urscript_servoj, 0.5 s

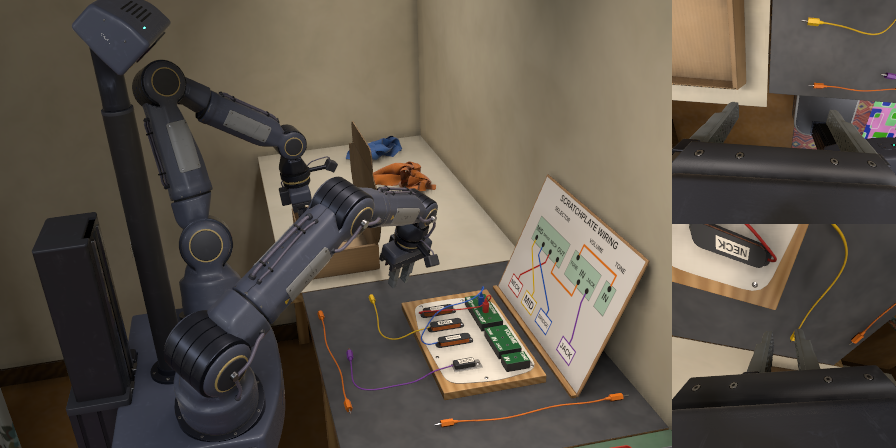R joints -37 75 3 53 1 60 104, 481 236 95, -14 31 -94, -91 -42 0, 25. L joints 2 -8 -21 126 -25 52 -11, 289 360 198, 8 0 -100, 0 -100 0, 110. Torso joints 576. Base. Camera 160 -1200 975, 11 89 -44, 98 -17 -8
servoj([-0.6460, 1.3061, 0.0456, 0.9193, 0.0194, 1.0456, 1.8102]) # right
rq_move(196) # right
servoj([0.0393, -0.1391, -0.3682, 2.1913, -0.4293, 0.9019, -0.1883]) # left
rq_move(0) # left
set_torso([0.576])
set_base([0.000, 0.000, 0.0000])

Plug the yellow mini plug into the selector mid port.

servoj([-0.4714, 1.2429, 0.2422, 1.3619, 0.2472, 0.4241, 1.8067]) # right
servoj([0.0390, -0.1391, -0.3674, 2.1914, -0.4303, 0.9020, -0.1867]) # left
